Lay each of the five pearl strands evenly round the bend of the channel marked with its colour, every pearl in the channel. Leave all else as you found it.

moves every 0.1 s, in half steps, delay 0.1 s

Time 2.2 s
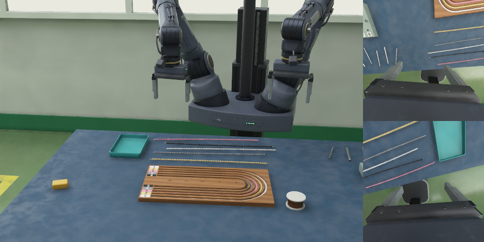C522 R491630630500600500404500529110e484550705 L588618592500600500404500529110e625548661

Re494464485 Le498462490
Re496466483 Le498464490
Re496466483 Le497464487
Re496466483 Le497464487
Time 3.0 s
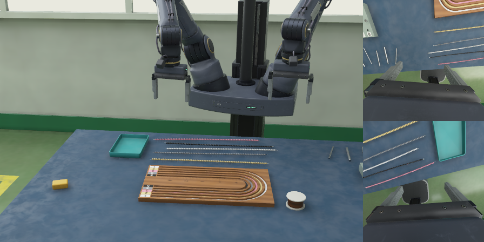C522 R490630630500600500404500529110e482535699 L588618592500600500404500529110e624532657

Re497478485 Le495474488
Re496482486 Le495480491
R500496503e496486489 Le496484492
Re498488490 L502496501e498488493
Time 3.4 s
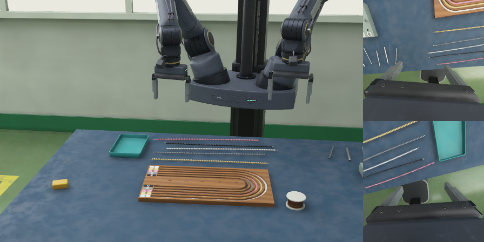C522 R490630630500600500404500529110e481530696 L588618592500600500404500529110e623527654

Le499492494
hold
hold
hold
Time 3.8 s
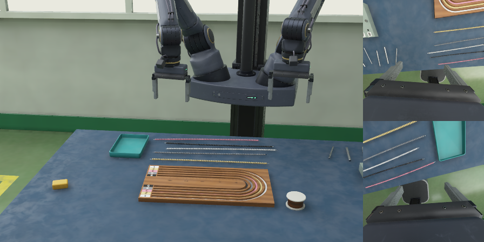C522 R491630630500600500404500529110e481528695 L588618592500600500404500529110e623525653

R494502485500510500460 L511496499500492503500
R488510467500524500460 L526494493503482505500
R480520442500544500460 L550494484507470511500
R472530420500560500500 L567492478510458513500
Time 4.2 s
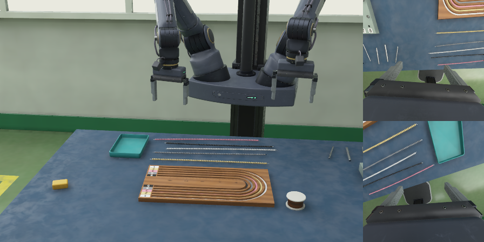C522 R489631625500600500408500540110e481529691 L592618591497600502402497521110e625525654

R464540398499574502500 L586490474514448517500
R462548389499582502460 L594490471517442517500
R460552387499586502460 L597490471520440516500
R461558390497586500460 L594488471521440515500
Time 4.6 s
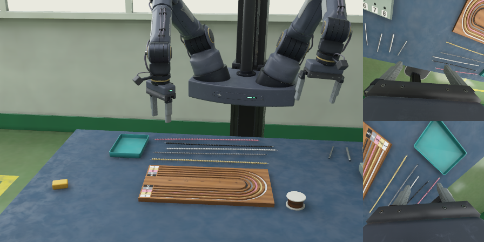C522 R481641603500600501443499582070e483542674 L610616585484598509403485482110e631527652

R466562402497580500460 L590488473523446513500
R472562423497568500460 L576490477522454511500
R481554451499552502472 L555492483518466507500
R491540477499534502500 L534494489510478503500
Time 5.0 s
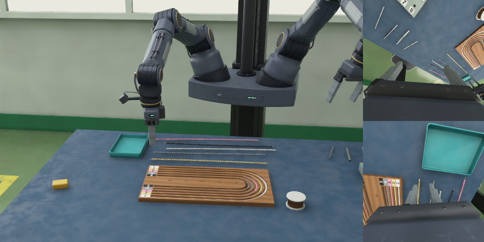C522 R475654584500600501494499600030e488564657 L627614579470594516418483445110e637534645

R495522493497518500500 L517496498
R497506500 L506498502502496501500
hold
hold
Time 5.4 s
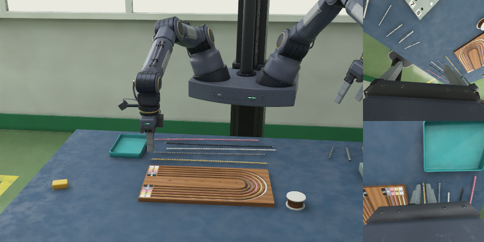C522 R474658582500600500506500600014e489571654 L631614578467593517423484438110e639537643

hold
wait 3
R499498504 L496496505
hold
L499496504
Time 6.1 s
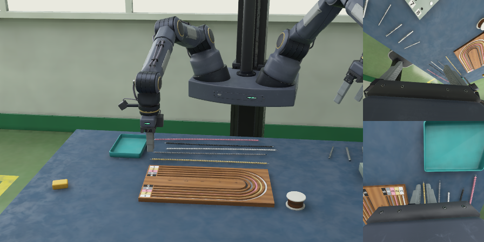C522 R474658582500600500505500600014e489571655 L631614578467593517423484438110e639537643

R499498504
hold
R500500503
R502514501500502500500
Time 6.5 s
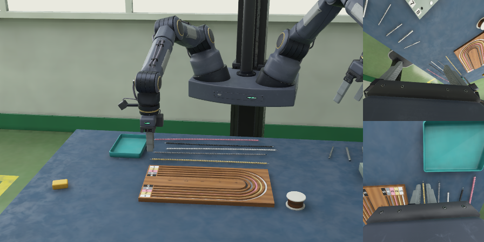C522 R474657582500600500505500600014e489570655 L631613578467593517423484438110e639537643

R504528501
R506536502500502500500
R503536503500502500500
R500528503500502500500
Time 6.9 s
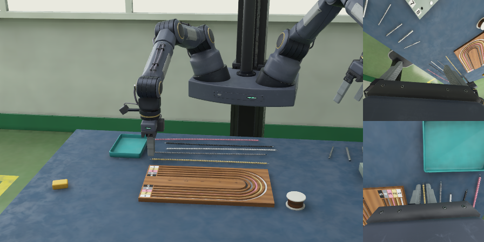C522 R475663582500600500507500600014e489574654 L631613578467593517423484438110e639537643

R500514503
R500504503
hold
R500498503500500500487
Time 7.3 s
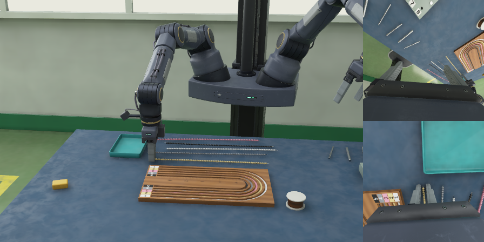C522 R475667582500600500507500600014e489576653 L631613578467593517423484438110e639537643

hold
hold
hold
hold
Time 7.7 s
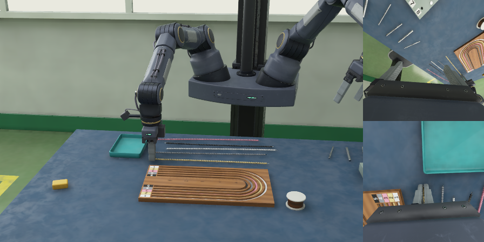C522 R475667582500600500507500600004e489576653 L631613578467593517423484438110e639537643

hold
R499494502501498506500
R502490501500496513500
R504482501500492518500
R507474501502490523500
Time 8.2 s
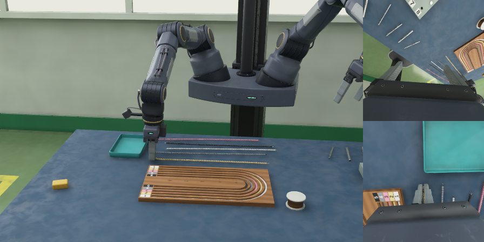C522 R475666582494600500505500600004e491575652 L631613578467593517423484438110e639537643

R510462500501490527500
R513450500500488531500
R517438501499486530500e546454504
R521428499497486532500
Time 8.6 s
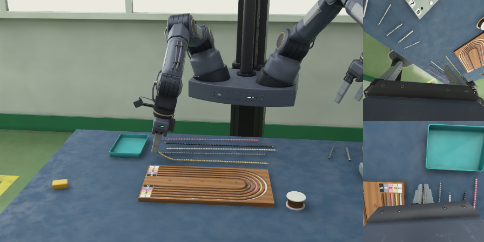C522 R477657582474597500497499600004e500567652 L631613578467593517423484438110e639537643

R524416499496486530500
R527406499494486529500
R528396500491488524500
R533388501488488521500
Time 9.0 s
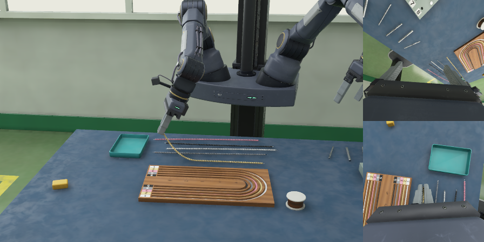C522 R483639581455589492486502599004e511555656 L631614578467593517423484438110e639537643

R533382501485488516500
R534380499483488512500
R534382499482488506500
R534382499479488503500
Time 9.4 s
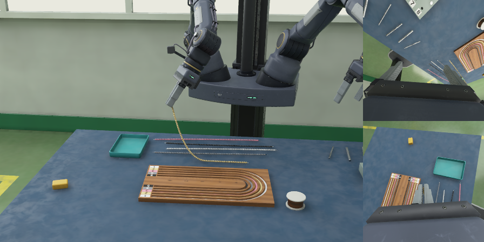C522 R490615580447582478477511597004e519540665 L631613578467593517423484438110e639537643

R533384501477490502500
R532390503476490501500
R530396501475490503500e497458551
R527402502475490503500e495464547
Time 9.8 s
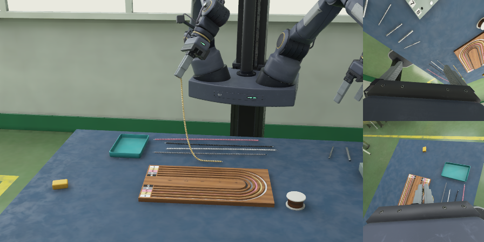C522 R498591580448576460469527591004e521528678 L631613578467593517423484438110e639537643

R524414499476492501500e499472543
R521424499476492501500
R515436489475492503500
R510446475475492503500
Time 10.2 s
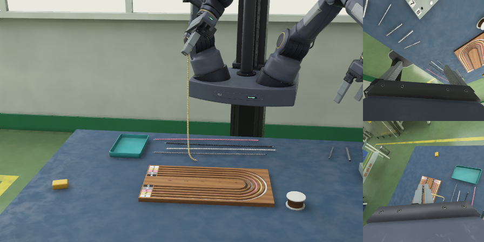C522 R503573579450567444463542583004e521521688 L631613578467593517423484438110e639537643

R506462458475494503500
R499472448473494504500
R497482441475496505500
R494486438476496504500
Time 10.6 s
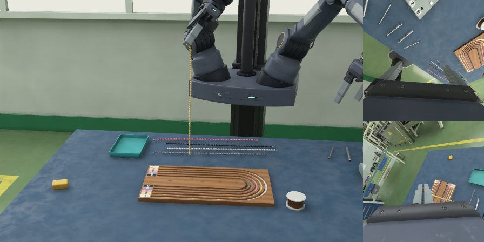C522 R504566569451554431458555572004e523521688 L631614578467593517423484438110e639537643

R491492428476496504500
R488496420475494503500
R488498407472494503500
R484500399470494502500
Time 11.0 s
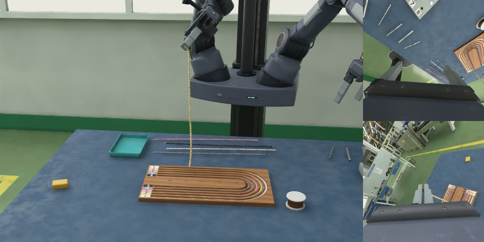C522 R502565553452540422455565561004e526528678 L631613578467593517423484438110e639537643

R488500405470494502500
R488498420473494501500
R489496434476494501500
R490496446477494499500
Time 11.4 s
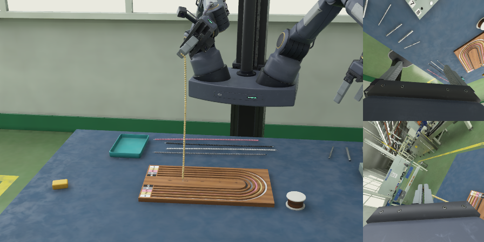C522 R500565533455524414452575545004e528542664 L631614578467593517423484438110e639537643

R493498455480494499500
R495500462480494499500
R493498471483496499500
R495498481488496498500
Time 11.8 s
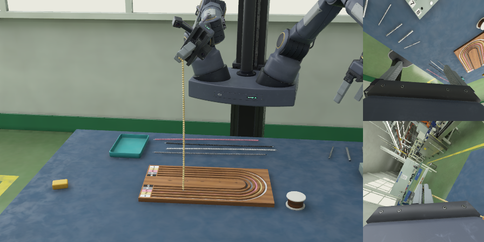C522 R499565523459511409451581532004e527554656 L631613578467593517423484438110e639537643

R495498493494498501500
R499498502
hold
hold
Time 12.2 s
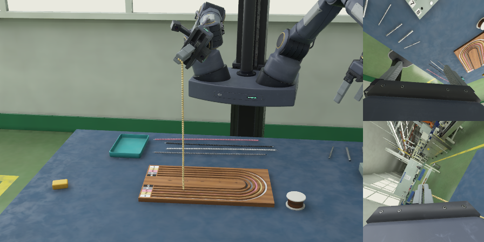C522 R498565521460508409451582529004e526559654 L631613578467593517423484438110e639537643

hold
hold
hold
R496500507
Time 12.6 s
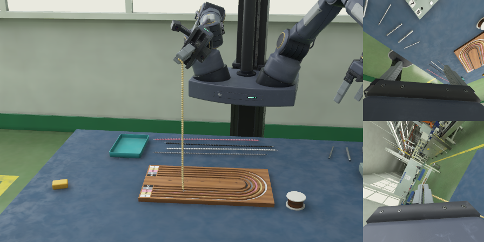C522 R498565521460508409451582529004e526559654 L631613578467593517423484438110e639537643

hold
hold
hold
hold
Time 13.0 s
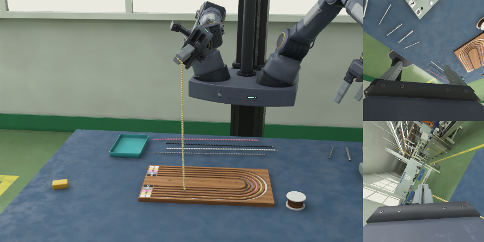C522 R498565521460508409451582529004e527558654 L631613578467593517423484438110e639537643

hold
hold
R499498504
R499498504498500499500
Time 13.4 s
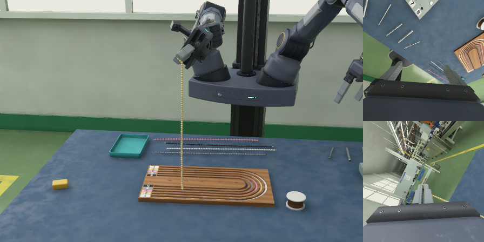C522 R498565521460508409451582529004e527558654 L631613578467593517423484438110e639537643

R502498504
R507500504497500500500
R512502505
R515504504497498500500
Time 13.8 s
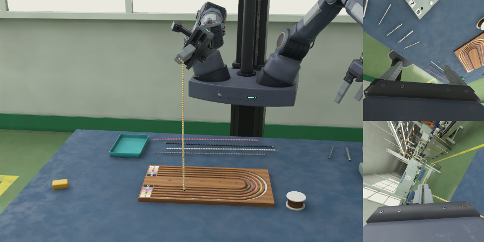C522 R499565521460507409451583528004e527559654 L631613578467593517423484438110e639537643

R519506502497498500500
R522510502
R527510502499498502500
R533508501497498500500
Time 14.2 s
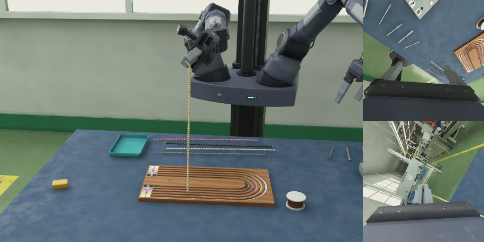C522 R504567521461506408450583526004e531560654 L631613578467593517423484438110e639537643

R534510502497496500500
R536510501497496500500
R537506502497496500500
R537508502497496500500
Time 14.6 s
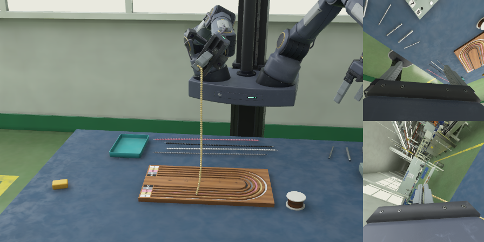C522 R512569520463504407449583523004e535562653 L631613578467593517423484438110e639537643

R536508501499494502500
R537508499499492502500
R538508500500492500500
R537510502498494499500
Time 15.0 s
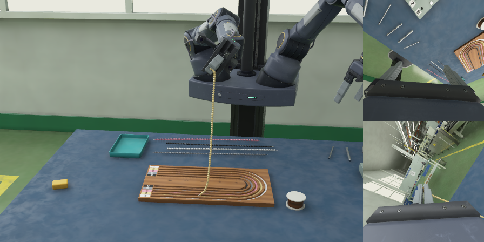C522 R520571519468503405448583520004e539564653 L631613578467593517423484438110e639537643

R532510503500494500500
R530518501503494500500
R528530500504494498500
R527542502506494499500
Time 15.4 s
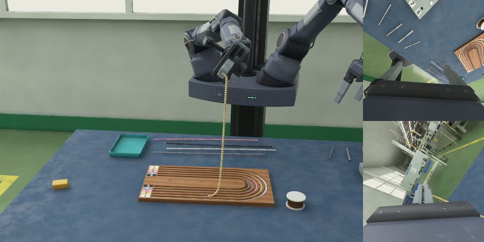C522 R527575518472504404447583519004e541566654 L631613578467593517423484438110e639537643

R527546502506492499500
R529548503506492499500
R530548501507494498500
R534548502507494498500
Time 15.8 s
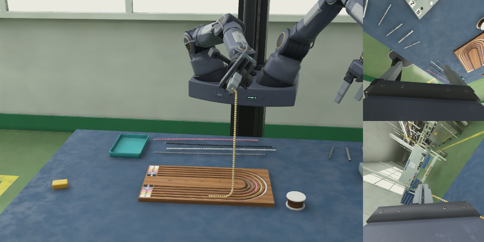C522 R534585518477508403447582520004e544570653 L631613578467593517423484438110e639537643

R536546504507494498500
R541544507507494498500
R541544513510496498500
R540544517510498498500
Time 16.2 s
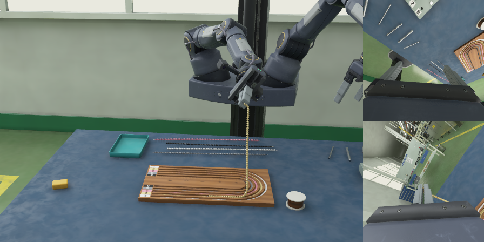C522 R542595518481514403447582522004e545574652 L631613578467593517423484438110e639537643

R538544523511502499500
R537544528516504500500
R535544534518506500500e506494505
R529544537518506500500e506490505
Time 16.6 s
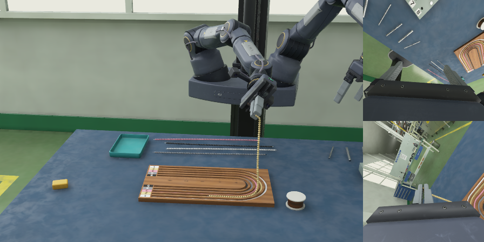C522 R550605522479524405448580531004e549574654 L631613578467593517423484438110e639537643

R524544540518508500500
R520542542521510499500
R514544545524510499500
R508542548524510499500
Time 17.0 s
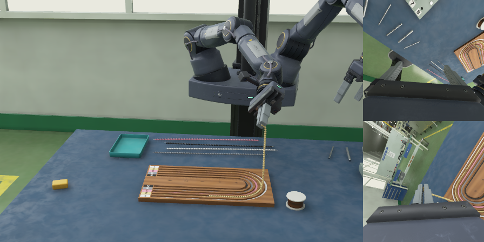C522 R556615530474537411451574546004e551572655 L631613578467593517423484438110e639537643

R502544548526512500500
R498544550526514500500
R491544549526514500500
R486544548526514500500
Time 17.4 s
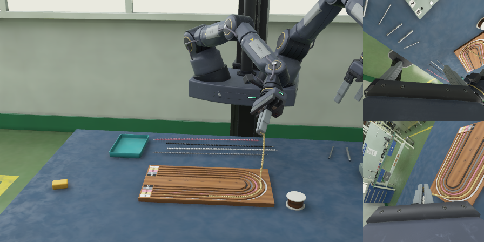C522 R556624539466552422455564562004e552569656 L631613578467593517423484438110e639537643

R479544548524514499500
R473544542524514496500
R467544537524514493500
R464546535522516492500
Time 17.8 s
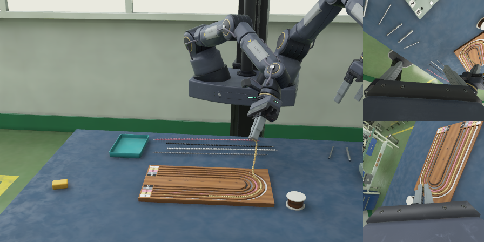C522 R552634548460566436463552577004e551569656 L631613578467593517423484438110e639537643

R462544531522516489500
R457546527520516485500
R454546522517516483500
R456544516514516483500
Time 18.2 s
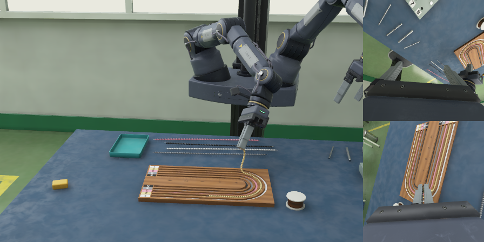C522 R544644554460578452477542588004e545571653 L631613578467593517423484438110e639537643

R456544510512516482500
R454544506510516482500
R456544503508514484500
R458540504508512484500
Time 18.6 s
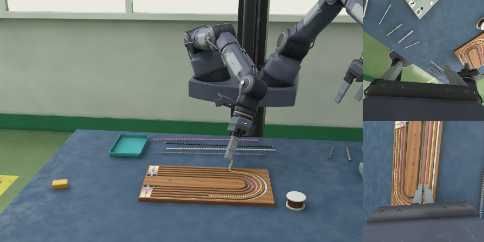C522 R534654555466587463493537593004e537576649 L631613578467593517423484438110e639537643

R463534504507510485500
R468526505506510487500
R471514507506508489500
R474504507505506491500
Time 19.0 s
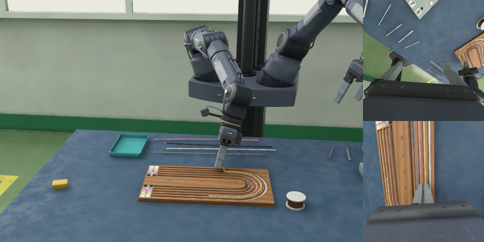C522 R527661556473592471504532595004e530583647 L631613578467593517423484438110e639537643

R481498505504504495500
R488498505503502497500
hold
hold
